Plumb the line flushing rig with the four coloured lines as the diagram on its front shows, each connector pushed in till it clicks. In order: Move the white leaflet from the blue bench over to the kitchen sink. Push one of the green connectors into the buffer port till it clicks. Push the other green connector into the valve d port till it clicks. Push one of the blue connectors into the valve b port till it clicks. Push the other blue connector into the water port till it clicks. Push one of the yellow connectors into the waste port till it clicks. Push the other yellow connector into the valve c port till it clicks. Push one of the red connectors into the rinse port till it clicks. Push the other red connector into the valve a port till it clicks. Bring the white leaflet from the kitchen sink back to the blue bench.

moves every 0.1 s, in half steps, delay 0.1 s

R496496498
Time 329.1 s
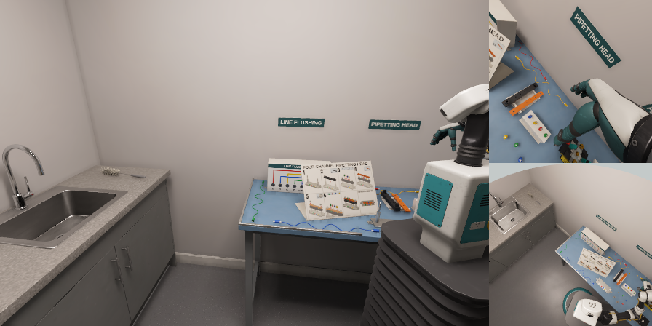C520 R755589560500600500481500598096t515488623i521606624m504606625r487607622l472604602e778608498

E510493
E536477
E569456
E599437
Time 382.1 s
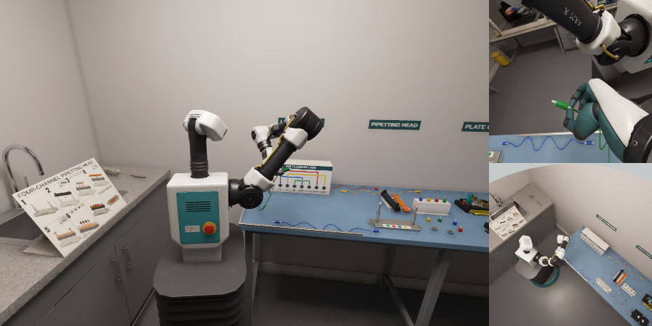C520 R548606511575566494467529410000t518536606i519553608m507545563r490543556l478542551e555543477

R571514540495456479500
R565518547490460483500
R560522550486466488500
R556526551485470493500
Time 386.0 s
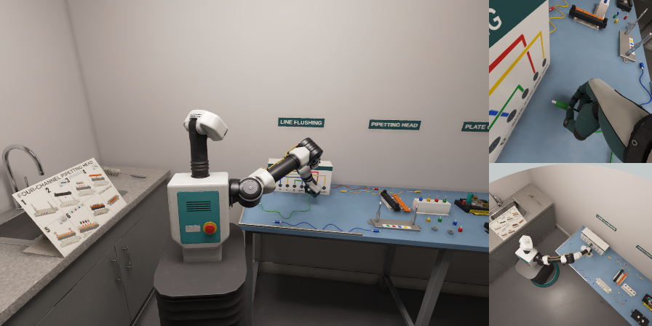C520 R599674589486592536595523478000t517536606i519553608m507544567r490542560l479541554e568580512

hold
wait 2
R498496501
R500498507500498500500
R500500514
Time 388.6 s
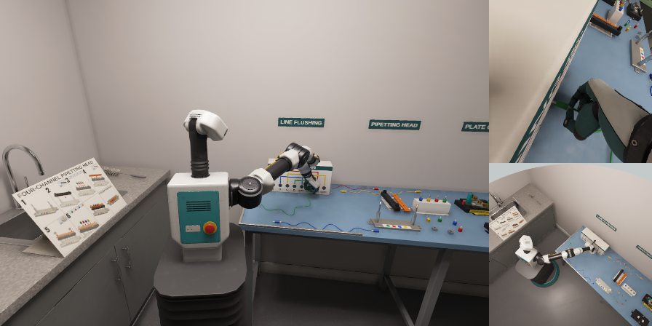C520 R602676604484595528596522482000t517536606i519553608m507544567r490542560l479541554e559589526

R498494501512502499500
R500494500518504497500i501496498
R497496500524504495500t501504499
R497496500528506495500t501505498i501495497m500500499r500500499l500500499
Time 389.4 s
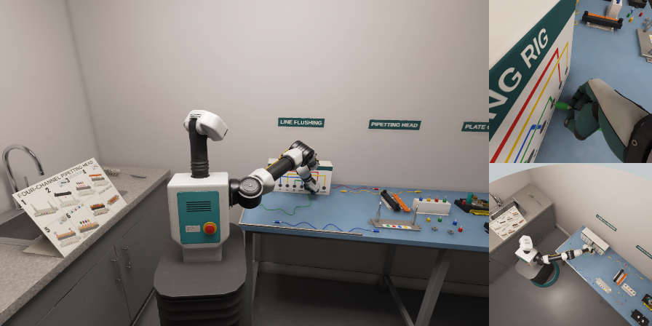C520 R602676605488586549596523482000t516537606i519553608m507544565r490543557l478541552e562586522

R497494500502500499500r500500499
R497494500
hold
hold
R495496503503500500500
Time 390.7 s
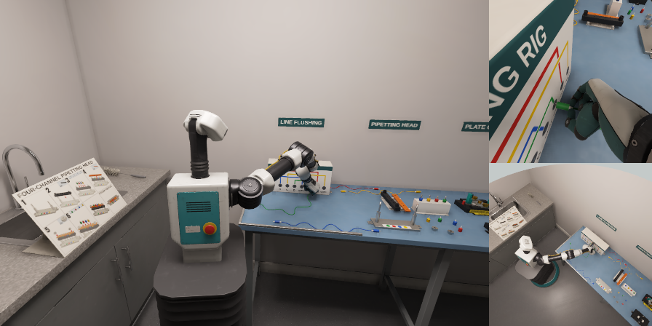C520 R602677606489585552595523481000t515538605i519554608m507545563r490543556l478542551e561587523

R494490516t503506497i501492495
R496490518t504507497i502491495
R495490521
R495490521
hold
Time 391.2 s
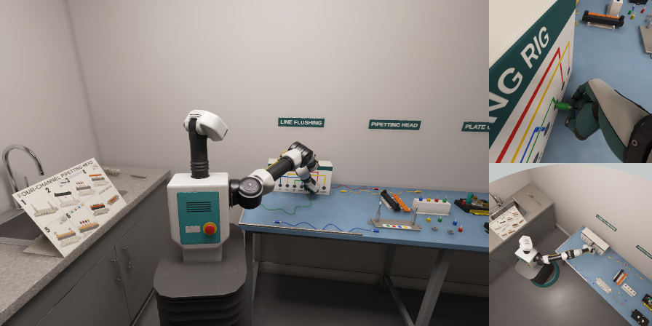C520 R602677607489585552595523481000t516538605i520554608m507545563r490543556l478542551e561588524

R495488521
hold
R495488521503498498500
hold
hold
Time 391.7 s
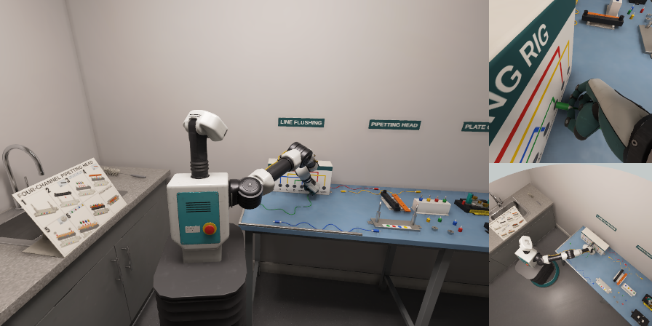C520 R602677607490585552595523481000t516538605i521554608m507545563r490543556l478542551e561588524

R494488516
R494488512
R493488505
R492488499
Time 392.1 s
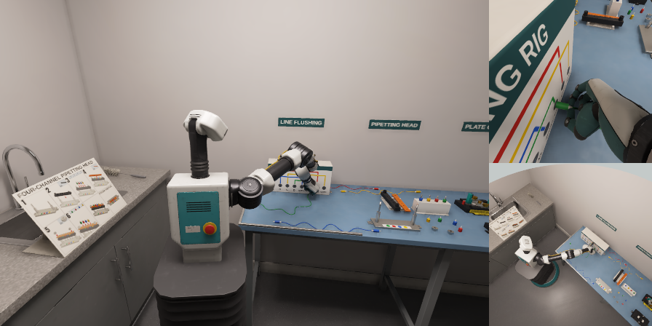C520 R602677607490584553595523481000t517538605i521554608m507545563r490543556l478542551e561587523

R492490496
R493490493
R494492495
hold
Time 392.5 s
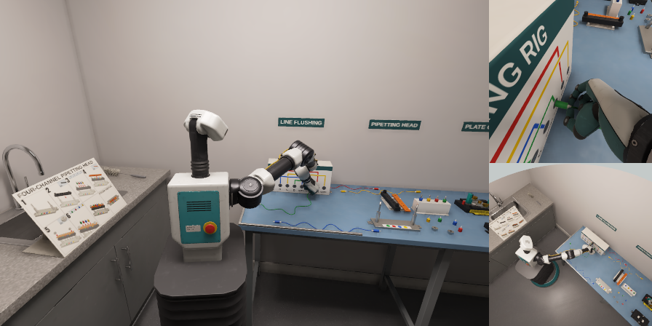C520 R602676607490584553596523482000t518539605i521554609m507545563r490543556l478542551e562586522

hold
Rt500505498i500492495
Rt499501499i499497496m500499504r500499504l501499503
Rt499495501i498505498m499499508l501498507
Rt499493502i498508499m499500508r500498505l500498505
Ri499509500m500500506r500499503
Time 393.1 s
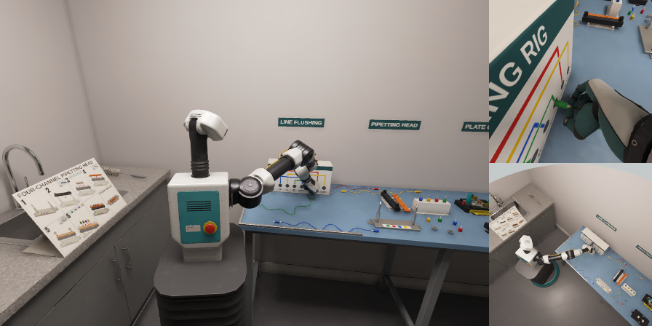C520 R601676606490584553596523482000t518536605i519556607m506544569r490542560l479540556e562585522

Rt500497501i499505501m500500504l500500502
Ri499501500m500499503r500500502
Rt500500499r500500502
Rr500500502l500500501
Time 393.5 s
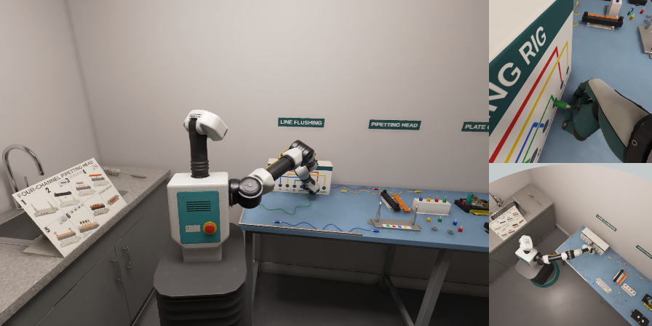C520 R602676606490584553596523482006t518532607i518563608m506544574r490541563l478540558e562586522

Rr500500502
R498492497r500500502
R498488494l501500501
R497478485
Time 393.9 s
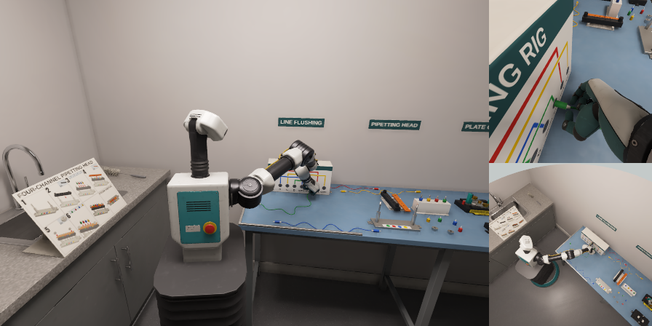C520 R602676606490584553596523482006t518532606i518562608m506543574r490540565l478539559e562585522

R497466475
R498460470
R498462470
R497474478
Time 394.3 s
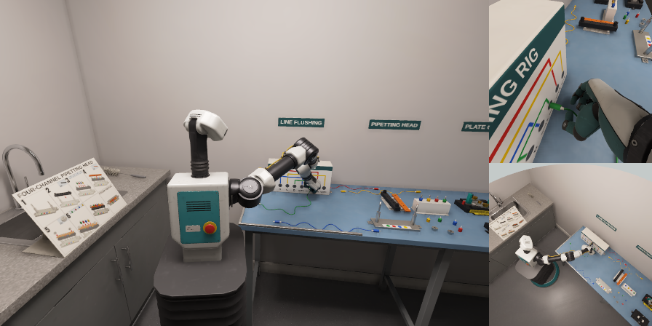C520 R602670602490584553596523482006t518532606i518562608m506543574r490541566l479539560e565581516

R496486488
hold
hold
R487498489496500498500
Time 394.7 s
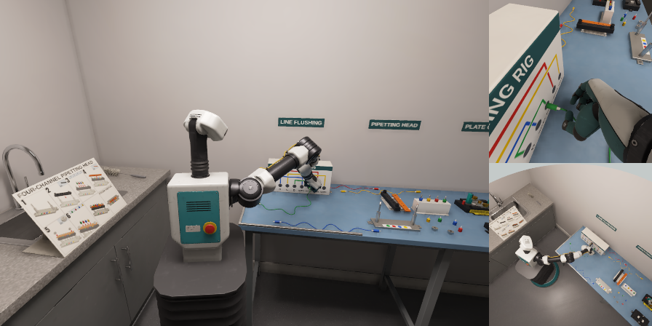C520 R602668600490584553596523482006t518532606i518562608m506543574r490541566l479539560e567579513

R474502477494500495500
R455504461491500487500
R443504447489500481500
R443496445493500476500
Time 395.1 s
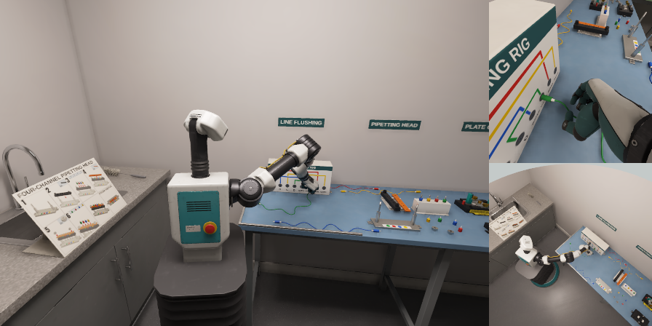C520 R596669594495587549597516481006t518532606i518562608m506543574r490541566l479539560e566577513

R450488450497498472500
R463486462501496477500
R475488476501496484500
R486494488
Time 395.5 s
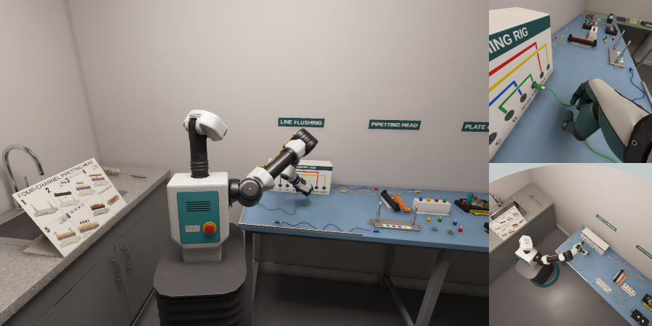C520 R587668586509588547599499483006t518532606i518562608m506543574r490541566l479539560e563570512

R494496495500500497500
hold
hold
hold
B497499503
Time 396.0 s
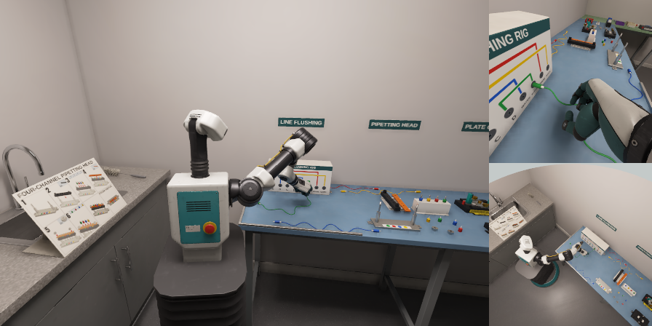C520 R586668585510587548599497483006t518532606i518562608m506543574r490541566l479539560e562569513

B493496510
B487493518
B481490526
B476487532
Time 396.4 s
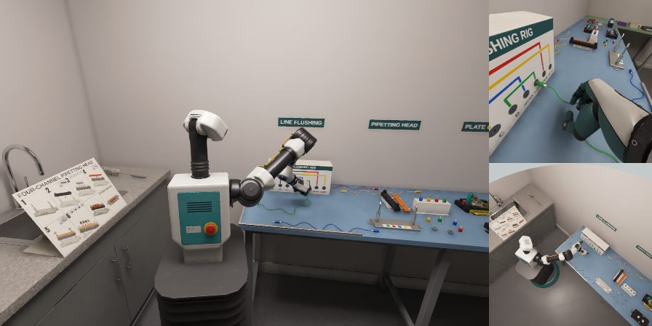C520 R583668586509587548599497487006t518532606i518562608m506543574r490541566l479539560e562570512

B472484538
B468482545
B464479552
B460477557
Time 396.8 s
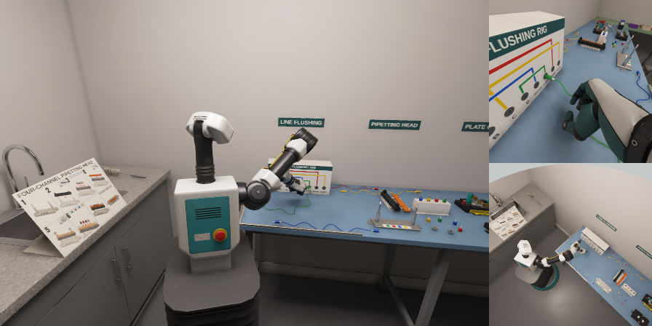C520 R577668588504587549600497497006t518532606i518562608m506543574r490541566l479539560e563570513

B458475560
B455473563
B453472567
B452471569
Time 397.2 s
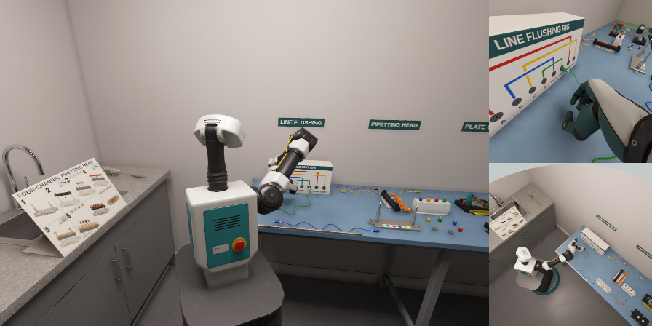C520 R564667590496587548599497514006t518532606i518562608m506543574r490541566l479539560e563570513

B451470570
B451470570
B452471569
B453472567
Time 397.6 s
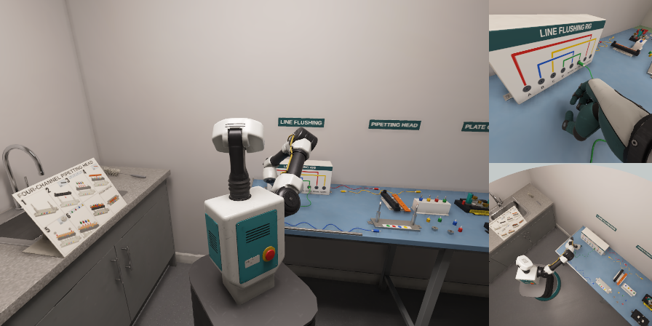C520 R549668589486587546594497534006t518532606i518562608m506543574r490541566l479539560e563570514

B454473566
B456474563
B459476558
B461478554
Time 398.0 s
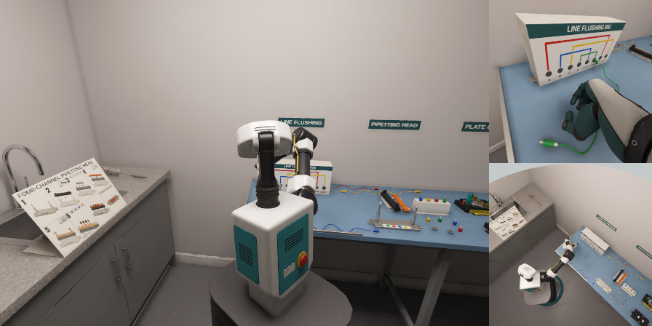C520 R535667586477587543586497551006t518532606i518562608m506543574r490541566l479539560e563569515

B465480549
B469482544
B474485536
B479488530
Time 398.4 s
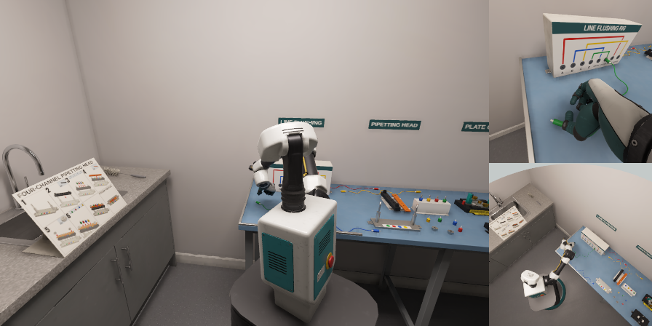C520 R524667581470587539576497565006t518532606i518562608m506543574r490541566l479539560e563569516

B484491523
B489494516
B494497508
hold
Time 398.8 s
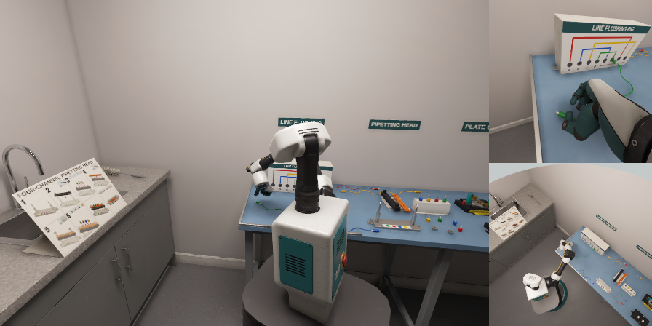C520 R521667579468587537572497569006t518532606i518562608m506543574r490541566l479539560e563569516

hold
Rt500499500i500501500
R501498496t500497500i500502500
R504502493
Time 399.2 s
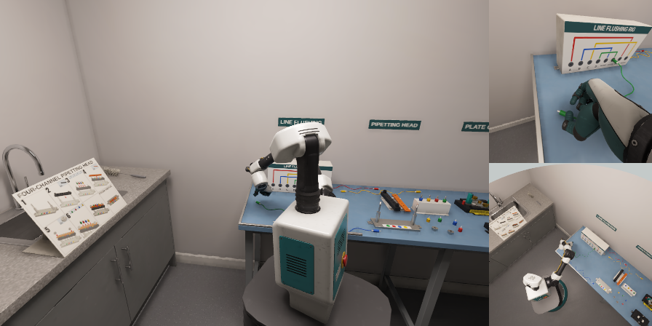C520 R520668579468587537572497569006t518532606i518562608m506543574r490541566l479539560e563569516

R507508492498500499500
R509516490496500499500
R509522490496500499500
R510526489496500501500
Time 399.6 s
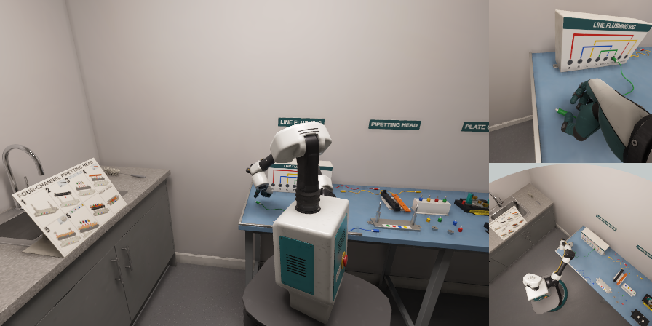C520 R521670578468588535572498569010t518529606i518564608m506543574r490541566l479539560e564570517

R508522488
R508514490498500499500
R505506491
hold
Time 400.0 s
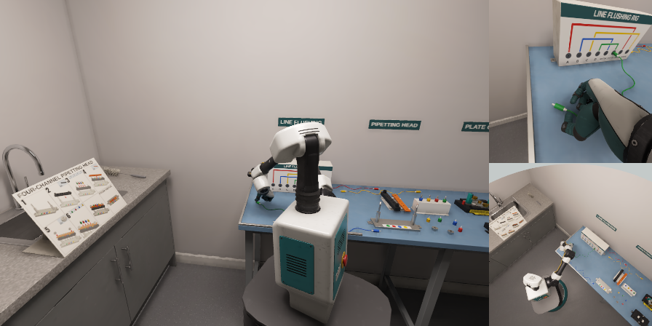C520 R523675576468589533572500569010t518529606i518564608m506543574r490541566l479539560e563572518

R502498494
hold
hold
hold
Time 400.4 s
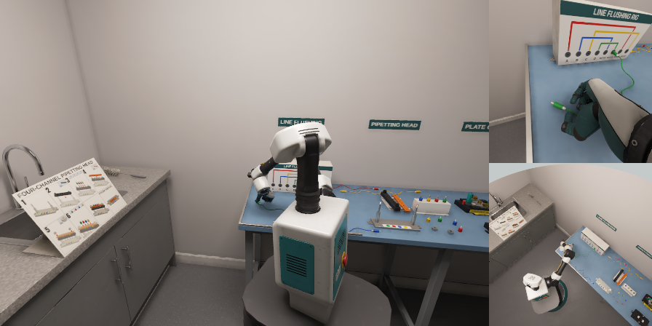C520 R523676575469589533572500569010t518529606i518564608m506543574r490541566l479539560e563573518

R501496498
hold
R500496500
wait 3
R499504502500502500500
R498514508500504500500
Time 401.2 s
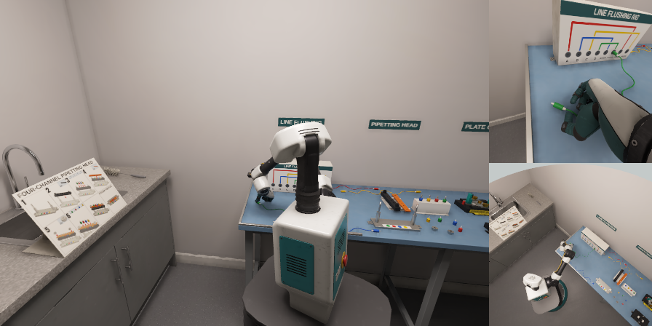C520 R523676576469589533572500569010t518529606i518564608m506543574r490541566l479539560e563573518

R497528516498506499500
R498536520498506499500
R501536515499506502500
R501528509
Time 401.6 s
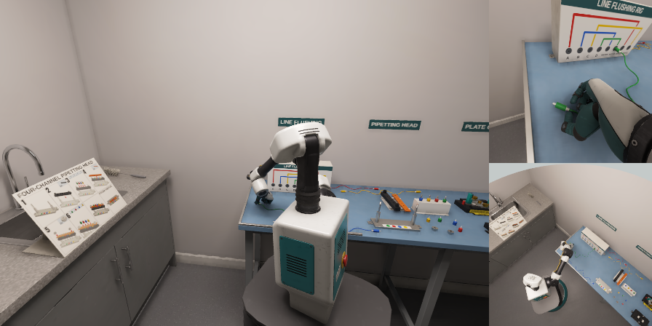C520 R522682579470589533575500567010t518529606i518564608m506543574r490541566l479539560e556576519

R501518503
R501508498
hold
Ri499501500
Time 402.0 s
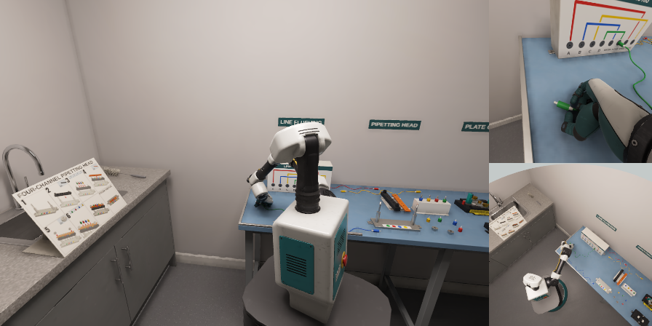C520 R523687581470589534576501565010t518529606i518564607m506543574r490541566l479539560e552579519

hold
hold
R501500496
Rt500504501i500496501
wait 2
Rt499503500i500495500
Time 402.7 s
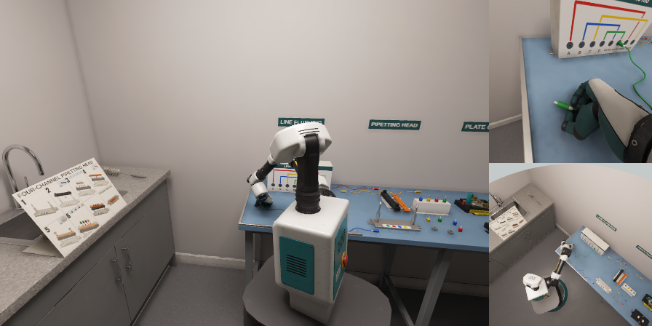C520 R523686581470589534575500566006t518532606i518562608m506543574r490541566l479539560e552579519

hold
Rt499502500i500495500
Rt499497500i500495500
hold
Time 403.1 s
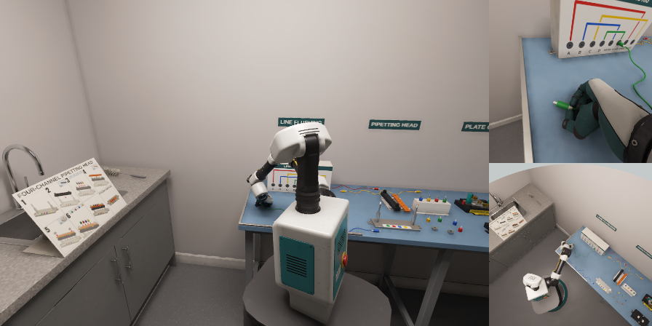C520 R522687581470589534576501566001t518534606i518558608m506543574r490541566l479539560e552579519

Rt500498500i500501500
Rt500502499i500499499m500500499r500500499l500500499
Rt500505498i500497498m500500497r500500497l500500497
hold
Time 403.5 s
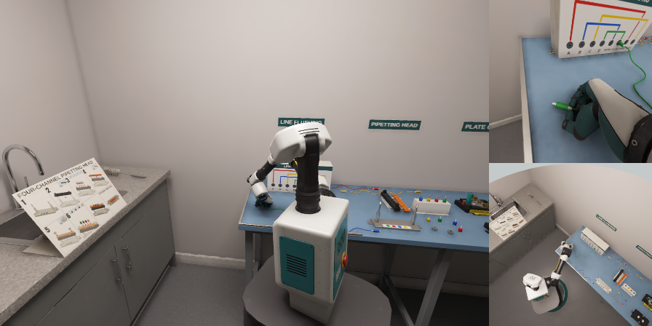C520 R523687581470589534576501566001t518533605i519556607m506543574r490541566l479539559e552579519

Rt500504499i501496499m500500497r500500497
R501498496t500504499m500500497r500500497l501501498
Rm500500497l501501498
Rt500504499i500497499m500500497r500500497l500501498
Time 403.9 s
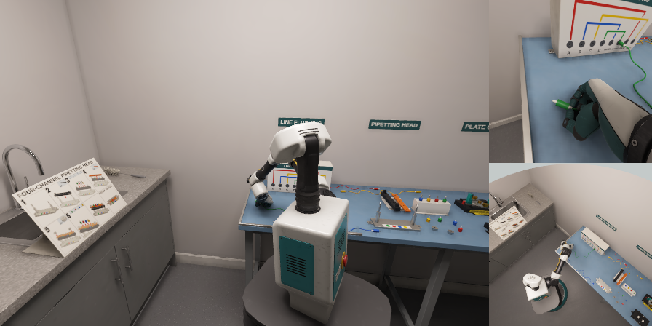C520 R522687581470589534576501566000t518536605i519553606m506543570r490540562l479540556e552579519

Rm500500497r500500497l500500498
Rt500504499i500496499m500500497l500500498
R501496496m500500497r500501497l500500498
R501494496
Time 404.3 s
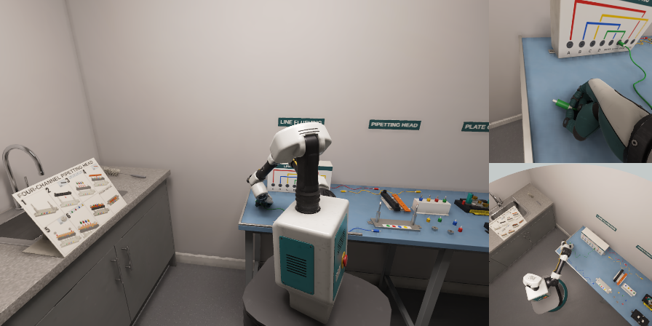C520 R522687581470589534576501566000t518536605i519553606m506543567r490540559l479540554e552579519

R501484498t500505498m500501498l500501498
R500472500t500504499m500501498r499501499
R503456503501502498500t500503499i500498499m500501499l500501500
R511448506500506500500t500502500m500500502r499501502l500500501
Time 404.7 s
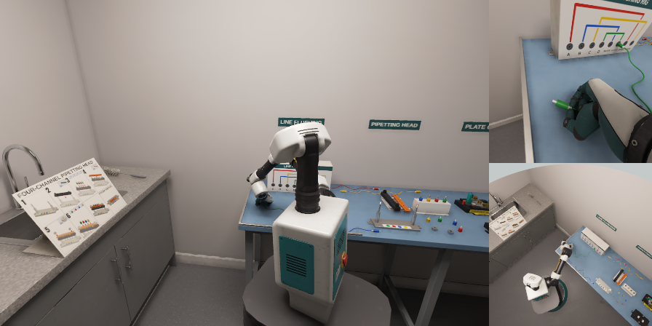C520 R522684581470589534576501566000t518536606i519553607m506544564r490542557l478541551e554578519

R526444517500514500500i500498499m500500503r500500503l501499502
R546446527501524503500m500500503l501499502
R570454537499534504500m500500502
R591460544496544505500
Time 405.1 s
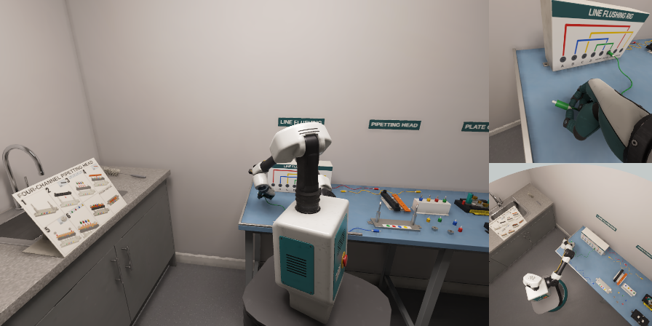C520 R528674585473589537581501558000t518536606i519553608m506544566r490542559l479541553e563575519

R604466542494550506500
R610468538491554508500
R615472529488556511500m500500501r500500501l500500501
R613476520486554512500t500503499
